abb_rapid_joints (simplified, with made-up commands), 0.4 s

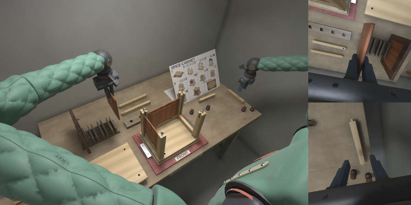R joints 96 84 -123 101 85 -63 -162, 599 -677 111, 0 0 -100, 1 -100 0, 46. L joints 110 42 -118 102 102 -72 55, 792 205 342, 0 0 -100, -1 100 0, 12. Torso joints 736. Base. Camera 128 362 998, 57 -36 -74, -53 -85 1
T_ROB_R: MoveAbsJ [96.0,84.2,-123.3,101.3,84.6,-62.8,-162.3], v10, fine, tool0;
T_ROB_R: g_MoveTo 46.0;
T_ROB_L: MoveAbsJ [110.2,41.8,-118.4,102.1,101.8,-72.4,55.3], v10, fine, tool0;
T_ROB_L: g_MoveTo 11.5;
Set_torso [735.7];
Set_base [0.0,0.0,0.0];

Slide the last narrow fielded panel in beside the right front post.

T_ROB_R: MoveAbsJ [96.0,84.2,-123.3,101.3,84.6,-62.7,-162.2], v10, fine, tool0;
T_ROB_L: MoveAbsJ [114.7,38.8,-115.3,106.0,106.1,-75.9,61.5], v300, fine, tool0;
T_ROB_L: g_MoveTo 0.0;
